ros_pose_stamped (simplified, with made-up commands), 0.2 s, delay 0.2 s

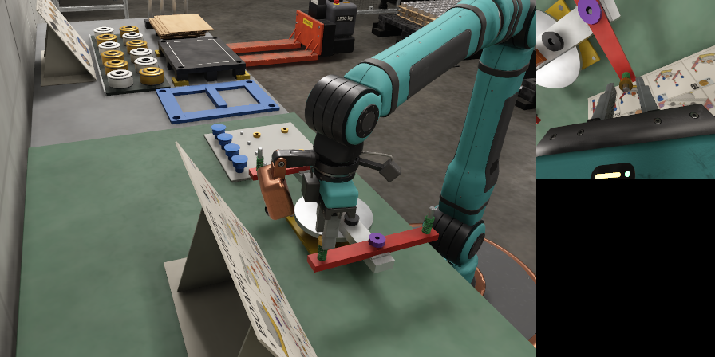R 608 207 142, 0 0 -100, 24 97 0, 34. Base. Camera 942 716 632, -34 -77 -54, -92 38 4
pose: {position: {x: 0.6084, y: 0.2070, z: 0.1422}, orientation: {x: -0.121, y: -0.993, z: 0.002, w: 0.002}}
gripper: {position: 0.0337}
base: {forward: 0.0000, left: 0.0000, turn_left: 0.000}

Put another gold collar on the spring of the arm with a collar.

pose: {position: {x: 0.5841, y: 0.1483, z: 0.1754}, orientation: {x: -0.121, y: -0.993, z: 0.001, w: 0.001}}
